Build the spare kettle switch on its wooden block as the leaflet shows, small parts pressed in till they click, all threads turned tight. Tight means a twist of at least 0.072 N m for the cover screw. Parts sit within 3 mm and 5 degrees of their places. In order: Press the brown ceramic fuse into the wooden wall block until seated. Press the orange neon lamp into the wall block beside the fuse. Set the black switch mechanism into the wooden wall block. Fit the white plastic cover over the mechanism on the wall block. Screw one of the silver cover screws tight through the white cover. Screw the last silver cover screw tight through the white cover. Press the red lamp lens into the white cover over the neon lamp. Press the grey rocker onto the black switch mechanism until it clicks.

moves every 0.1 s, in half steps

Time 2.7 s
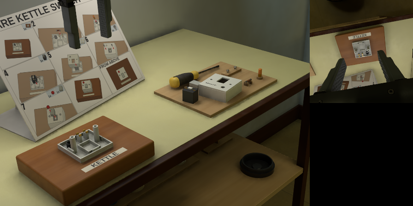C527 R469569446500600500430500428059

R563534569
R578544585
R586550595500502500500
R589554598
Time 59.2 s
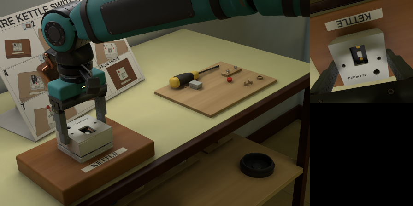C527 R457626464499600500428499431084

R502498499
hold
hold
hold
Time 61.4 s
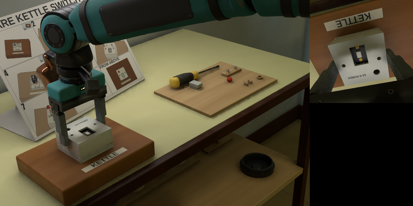C527 R456627464500600500428500431084

R502504499
hold
hold
R502498500500500500500
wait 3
R502498499500500500510
R502498499500500500508
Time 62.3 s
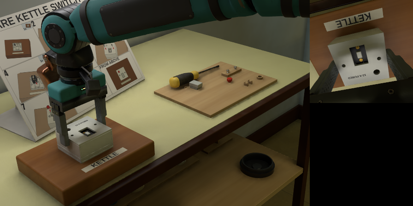C527 R456627464500600500428500431093

hold
R502486499
R502470500
R515452514500496500500
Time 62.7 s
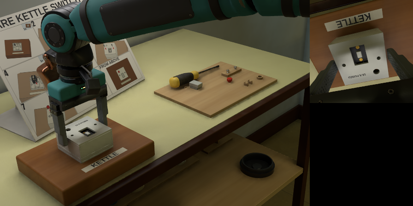C527 R457626464500600500428500431092

R533440535500492500500
R555442561500482500500
R572452582500470500500
R587470596500460500500
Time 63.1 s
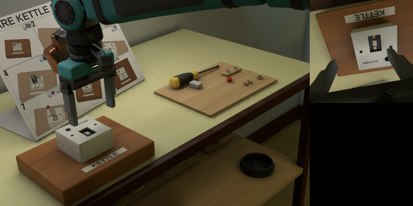C527 R461618470500600500432500427092

R592484603500454500500
R595496606502452500500
R595502606502452500500
R595508606502452499500
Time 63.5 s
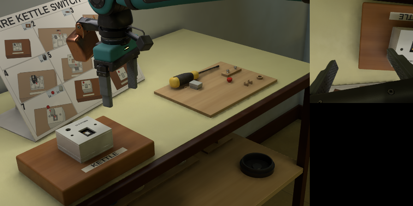C527 R477616488499600500455499411092

R593510606500452498500
R593514606500450498500
R593518606500450500500
R593520606502450500500
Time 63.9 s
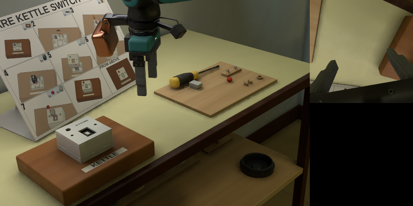C527 R490618503500600499477499403092

R594520604502452500500
R594520604502452499500
R594522604502452499500
R591522605500452498500
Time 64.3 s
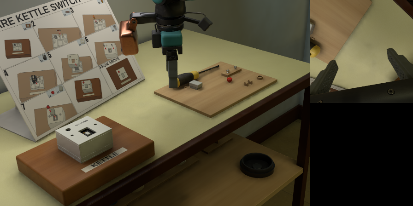C527 R507622522500600500507500400092

R591522605500452500500
R592522603500452500500
R592524603502450500500
R592522603502450499500
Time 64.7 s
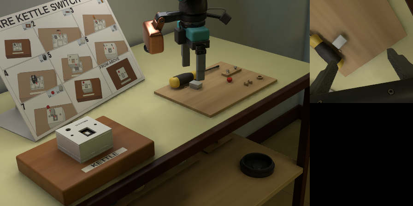C527 R519625536499600499530500405092

R592524603502452499500
R592524603500452498500
R590526601500452498500
R584524593500456498500
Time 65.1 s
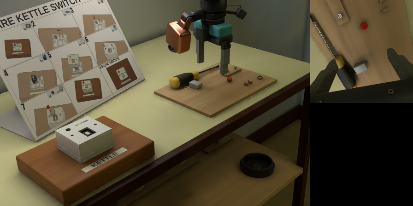C527 R536630555500600499557500418092

R573522580502462499500
R556518563502474500500
R542514546502484500500
R526508529500492500500
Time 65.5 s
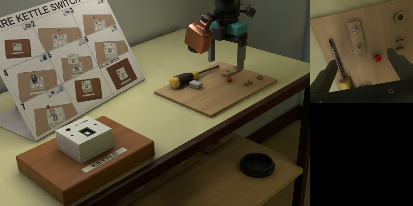C527 R546634567499600500571500429092

hold
R505498503
hold
hold
hold
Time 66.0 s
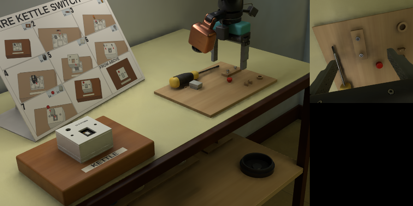C527 R548634569500600500572500430092

hold
hold
R497498495
hold
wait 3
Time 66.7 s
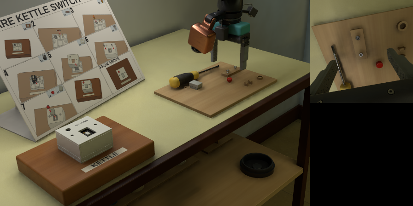C527 R547634568500600500572500430092

R500498498502490500460
R500498498502482500460
R500498498500474500460
R499500498500472500463
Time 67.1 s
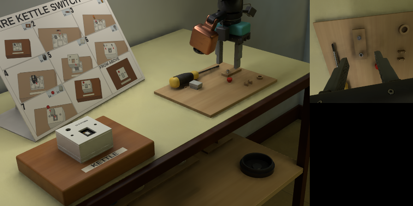C527 R547635568500600500578500437038

R499500498500472500500
R499502498500474500500
R500506498500480500500
R500512498
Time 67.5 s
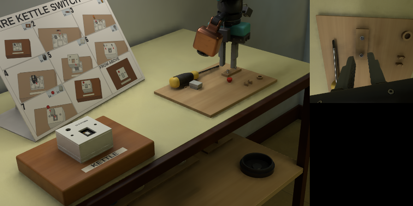C527 R547636569500600500586500448023

R500516498
R501516496
R501514496
R500512498
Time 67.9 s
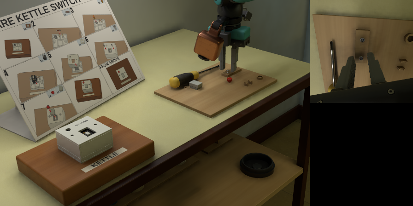C527 R547639568500600500586500449023

hold
hold
hold
hold
R499496496500500500476
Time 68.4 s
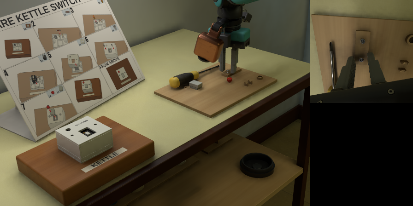C527 R547639569500600500586500449023

hold
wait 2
R500496498
R500484498
R497470495502498500500
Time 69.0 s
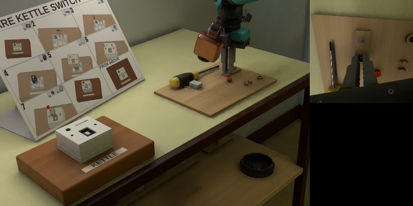C527 R547639568500600500586500449008

R480458474502494500500
R459452451500488498500
R435454422500478498500
R421456404500470500500
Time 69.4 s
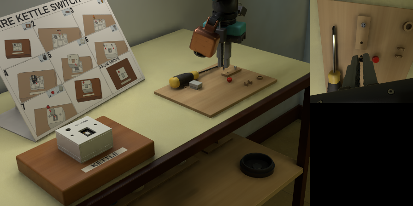C527 R542633563500600500589500454008

R411462393500464500500
R408464389500460502500
R404470388500460500500
R404470388500460502500
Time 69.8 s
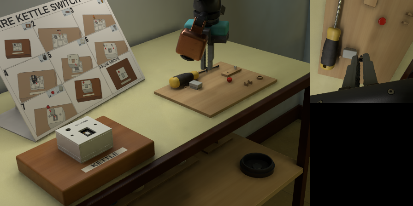C527 R528627546500600501596500473008

R405472386500460500500
R405472386498460501500
R405474386498460500500
R405474386498460501500
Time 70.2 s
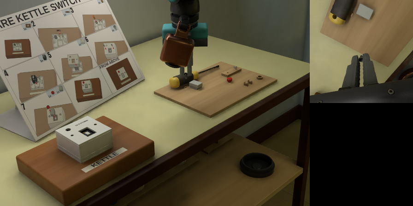C527 R512623528500600500600500495008

R405476386500460500500
R405476386500458502500
R404476388500458502500
R404478388500458502500
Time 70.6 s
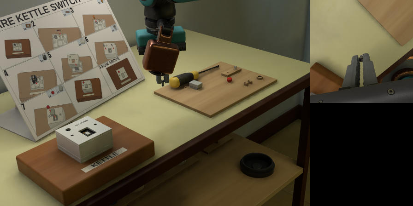C527 R499620513500600501599500515008

R402480387498460500500
R403480385498460500500
R403482385498460500500
R405484386500460502500
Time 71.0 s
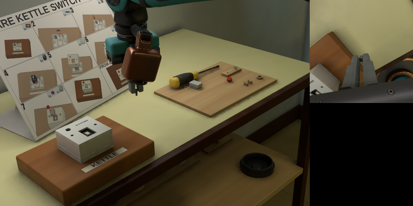C527 R482617493501600500592499539008

R405486386500460502500
R405488386500460502500
R404492388498458501500
R406498390498460500500
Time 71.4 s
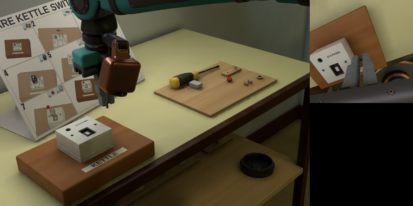C527 R467615475500600501581499558008

R415504401498464500500
R427510414500470500500
R446514435500480502500
R462514455500488502500
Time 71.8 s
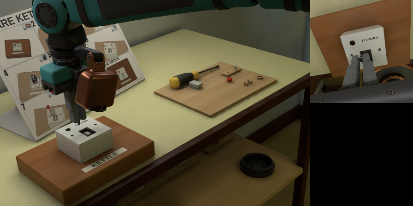C527 R455616462501600501571499571008

R480510474
hold
hold
hold
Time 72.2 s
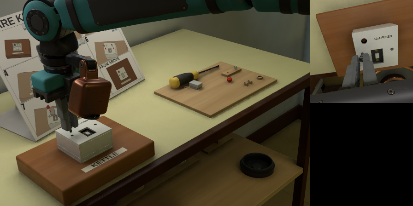C527 R451618458500600500568500573008

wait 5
R504498501
hold
R503498503
hold
hold
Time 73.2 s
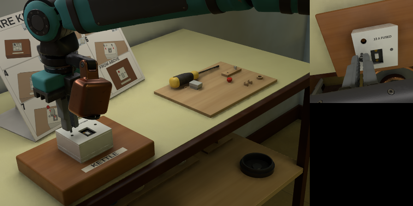C527 R451618458500600500568500573008

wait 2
R504498499
R504502499
R504504499
R502504500
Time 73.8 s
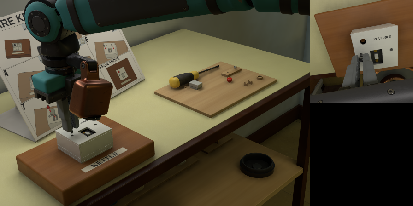C527 R452619458500600500568500573008

R502504500
R502504500
R502506500
hold
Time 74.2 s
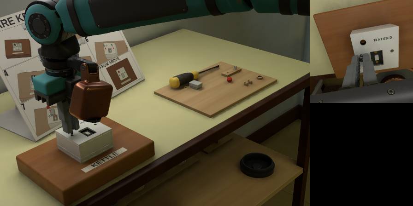C527 R452620458500600500568500573008

R502504499
R502504499
R502506499
R502506500
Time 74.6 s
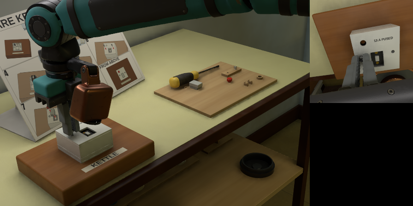C527 R452621458500600500568500573008

R502506500
R502504500
R502504499
R502504499
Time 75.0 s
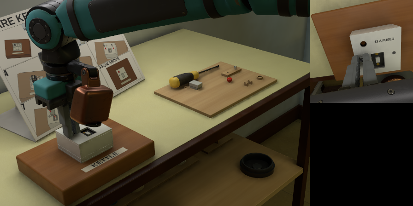C527 R452622458500600500568500573008

R502496499
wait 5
R502498500
R502500500500506500500
R502502500500546500500
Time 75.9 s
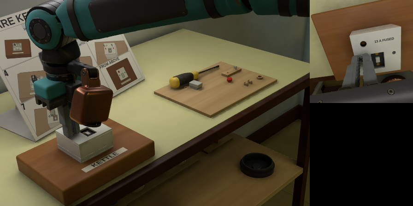C527 R452622458500600500569500572008

R502502499500590500500
R502502499500628500500
R502502499500644502500
R502502499500650502500
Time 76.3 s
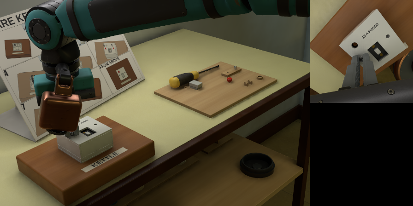C527 R452622458500600501599500515008

R502500500500652502500
R502500500500652502500
R504500501500652500500
R504500499500652500500
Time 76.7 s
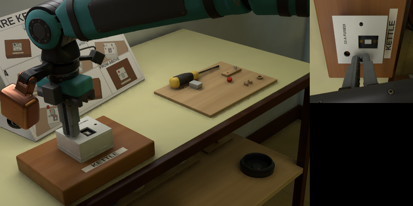C527 R451622458500600500578500437008

R504500499500654500500
R504500499500654500500
R504500499500654500500
R504500499500652500500
